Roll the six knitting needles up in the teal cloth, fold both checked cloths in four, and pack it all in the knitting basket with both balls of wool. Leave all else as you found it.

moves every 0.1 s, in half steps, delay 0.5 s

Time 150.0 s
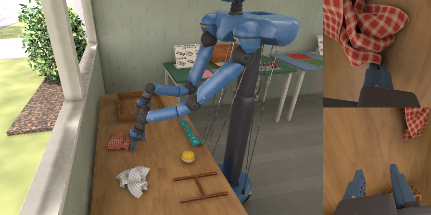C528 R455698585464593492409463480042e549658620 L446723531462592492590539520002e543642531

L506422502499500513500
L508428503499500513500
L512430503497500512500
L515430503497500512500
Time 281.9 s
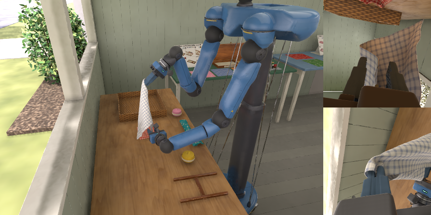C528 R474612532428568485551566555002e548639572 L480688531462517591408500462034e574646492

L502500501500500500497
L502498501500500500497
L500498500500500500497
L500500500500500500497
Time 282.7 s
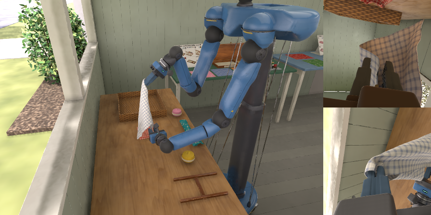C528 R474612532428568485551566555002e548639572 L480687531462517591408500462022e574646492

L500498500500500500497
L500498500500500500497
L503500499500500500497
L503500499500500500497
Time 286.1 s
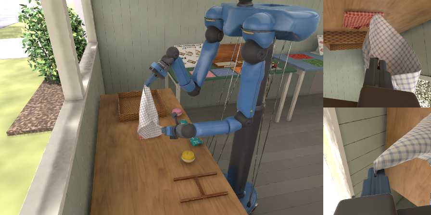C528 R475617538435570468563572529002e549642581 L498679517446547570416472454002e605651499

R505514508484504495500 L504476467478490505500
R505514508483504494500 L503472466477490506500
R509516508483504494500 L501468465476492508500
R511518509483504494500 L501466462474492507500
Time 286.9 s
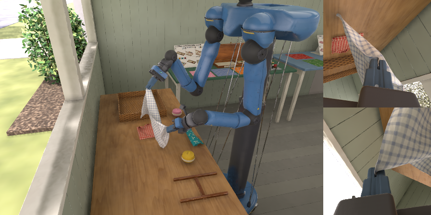C528 R476623541440567455572569506002e554646590 L504669502433562541426448458002e617650503

R513522509483504494500 L499460461474490507500
R513520509483504494500 L499460461476492508500
R515520507483504494500 L498460463477492506500
R515520507484504492500 L499462464478492505500
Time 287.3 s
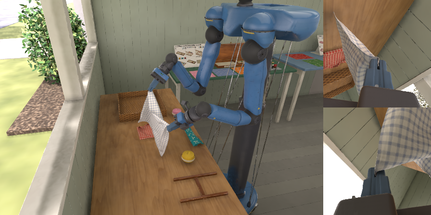C528 R479628543443564449576564494002e561649595 L504661493428565524431437464002e618650504

R512518508485504493500 L498464466480492506500
R510516507487504494500 L498466470480492506500
R510516507487504494500 L498468473482492505500
R510514507489504495500 L499472476485494505500
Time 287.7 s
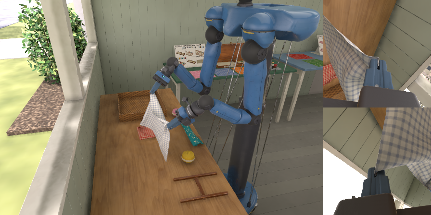C528 R482632545444559442579559484002e569650600 L504652485423564507437427473002e618650503

R508510505491502496500 L500476478486496503500
R508508503492502497500 L500482486489496502500
R503506502 L499488490492496502500
R502504501498500499500 L500492493
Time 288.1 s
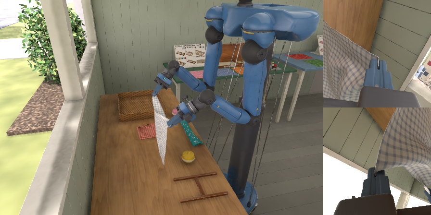C528 R484636547445555437582552475002e577651603 L504644477421561492441421481002e616650502

hold
hold
hold
hold
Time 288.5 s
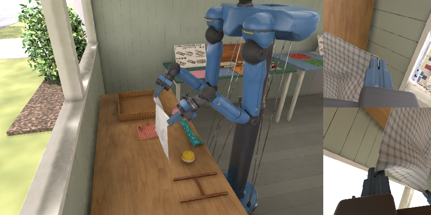C528 R486639548446553435582548470002e582651604 L504640473420558483444419487002e614650502

hold
hold
hold
hold
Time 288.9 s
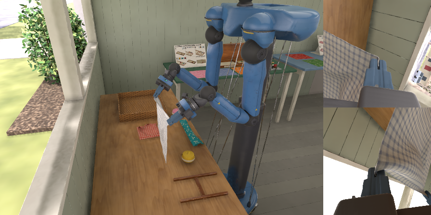C528 R486639548446552434583548470002e583651605 L504639473420558482444418487002e614650502

hold
hold
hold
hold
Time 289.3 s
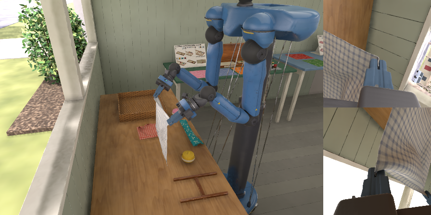C528 R486639548446553434583548470002e583651604 L504639473420558483444418487002e614650502

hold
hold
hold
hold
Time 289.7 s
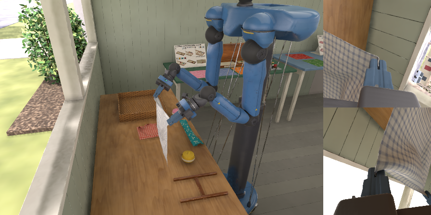C528 R486639548446553434583548470002e583651604 L504639473420558483444418487002e614650502

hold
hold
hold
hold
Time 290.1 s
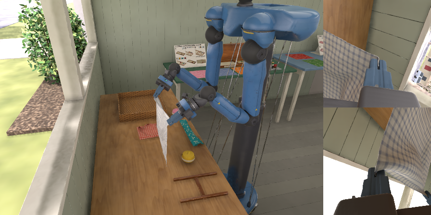C528 R486639548446553434583548470002e583651604 L504639473420558483444418487002e614650502

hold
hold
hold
R509504504 L507506500499500502500
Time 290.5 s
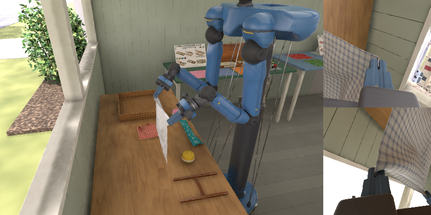C528 R486639548446553434583548470002e583651604 L504639473420558483444418487002e614650502

R518512505499502502500 L515512503
R525516506 L522514502
R530518510501502503500 L527518503499500502500
R530520510501504503500 L527520503
R528522508 L527520503501500503500
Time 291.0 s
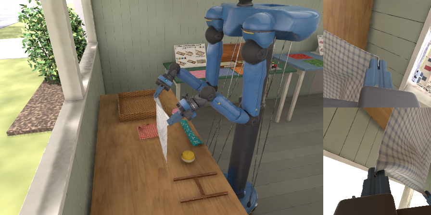C528 R486639548446553434583548470002e583651604 L504639473420557482444418487002e614650502

R526520507499502502500 L524522504
R525520506 L524522504499500502500
R526520505 L526520505
R525520506499502502500 L526520505
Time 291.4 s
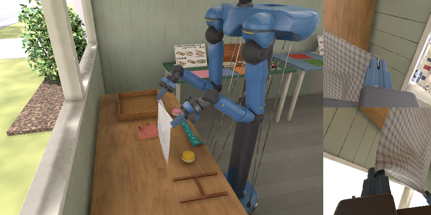C528 R492643549444551435581549469002e591651607 L509643473420557482445418488002e622649504

R518520505 L519520503499500502500
R512520503 L513518501
R503520502 L504518500
R497520501 L496520500
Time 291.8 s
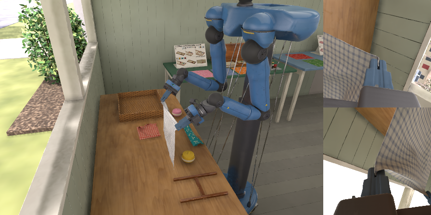C528 R498648551443551436580550467002e601649610 L514648474419555482446417488002e631646508

R491520499 L491522499
R488520500501500498500 L489520498501500498500
R488520500501498498500 L491520496
R487520499 L488520497
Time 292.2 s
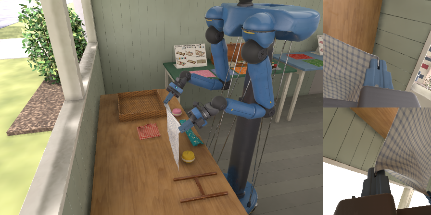C528 R501652552442550436580550466002e608646613 L518652475418555482447416489002e638643511

R483524496501498498500 L483524496499500497500
R481524497 L480524494500500496500
R474526495502498497500 L475526494
R470528495504498498500 L471528493500498496500
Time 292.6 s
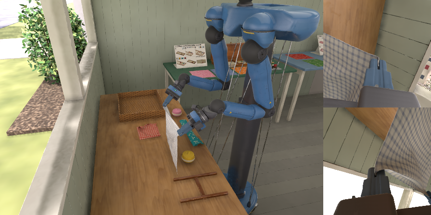C528 R499657551442550436580550467002e608647612 L516657475419555482446417488002e638643511

R466528494504498498500 L467528493502500494500
R466528494502496497500 L467528493502500494500
R467528493502496497500 L468528491500500496500
R468528494502498497500 L467526493500500496500
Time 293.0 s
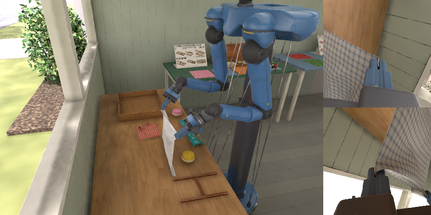C528 R496662550444551435581549469002e604648611 L512662474420557483444418488002e634645509

R467528496502498497500 L468526494500500496500
R467528496502498497500 L469528492500500496500
R468528494504498498500 L469530492500500496500
R468530494504498498500 L469530492500500496500
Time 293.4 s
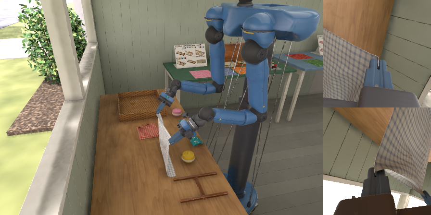C528 R488669549447554434583547472002e596650608 L505669472422560483441420487002e627648506

R468530494502496497500 L469530492500500496500
R469530497502496497500 L468530494500500496500
R467530496503498495500 L467530493500500496500
R467530496505498496500 L467530493502500494500
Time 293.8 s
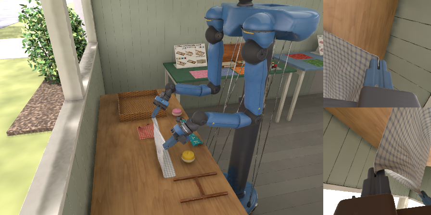C528 R481675547450556434585546474002e588651606 L498675471424563483438422487002e619650503

R468528494504496498500 L468528494
R468528494 L469528492500500496500
R468528494502498497500 L469526492500500496500
R468526494502498497500 L469526492
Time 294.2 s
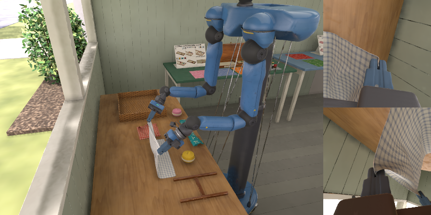C528 R473682546453558434587544477002e580651604 L490682469426566484436425486002e611651501

R467524496504498498500 L469526492502500497500
R467524496 L467524493
R467524496503498499500 L467524493499498497500
R468524494504498498500 L469524492500498496500
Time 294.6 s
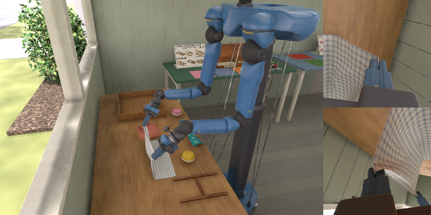C528 R466689544456560434588543480002e571651602 L483689467429569485433427486002e603651498

R468524494 L469522492
R468522494503500499500 L469522492499500497500
R467520496503498499500 L469522492499500497500
R468520494504498498500 L468518491
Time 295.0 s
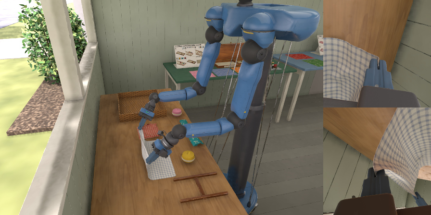C528 R459695542458562434589541482002e562649599 L475695466430570485432429485002e594651496

R468518494 L469518492501500498500
R467516496503498499500 L469516492
R466514494504498498500 L465514492499500497500
R461514494506500499500 L463512491499500497500
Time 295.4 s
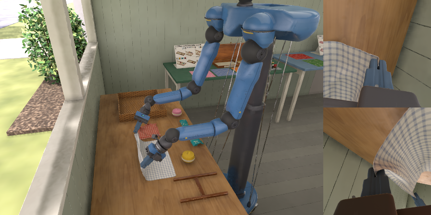C528 R451700541459564434590541484002e552647597 L468700464432572485430431485002e586650494

R461514494 L463512491
R462512492504500500500 L463512491501500498500
R468508494 L469508492
R478504498503498499500 L480504494
